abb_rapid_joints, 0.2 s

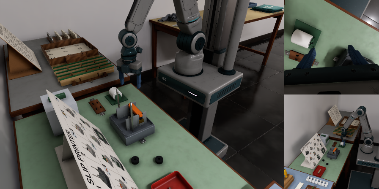R joints 4 16 -11 136 7 28 -45, 388 -79 125, 1 0 -100, -41 91 0, 82. Torso joints 494. Base. Camera 853 615 610, -51 -66 -55, -78 62 -2
MoveAbsJ [3.7,15.9,-11.1,136.4,7.2,27.8,-45.2], vmax, fine, tool0;
g_MoveTo 81.9;
Set_torso [494.0];
Set_base [0.0,0.0,0.0];

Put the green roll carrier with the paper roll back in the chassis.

MoveAbsJ [8.2,21.1,-14.9,132.2,11.5,27.8,-39.4], vmax, fine, tool0;
g_MoveTo 89.9;
